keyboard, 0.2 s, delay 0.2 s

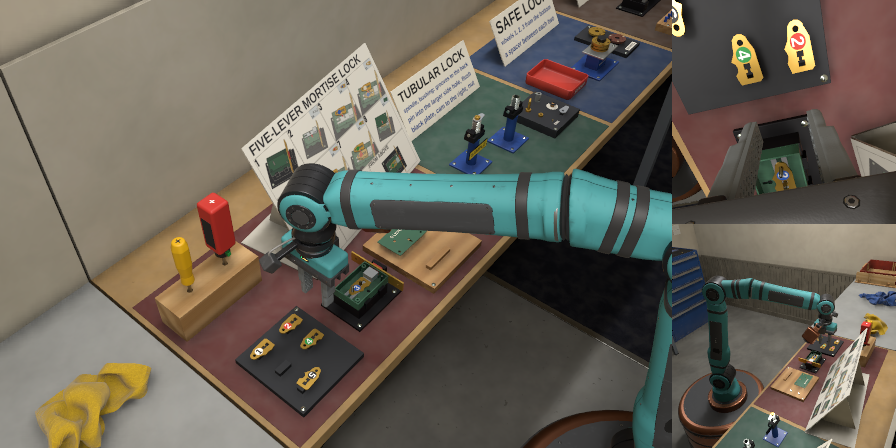R -57 925 766, 0 100 0, -75 0 66, 38. Base. Camera 1014, -2 70 71, 100 3 0

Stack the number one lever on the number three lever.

> a30 f8 s22
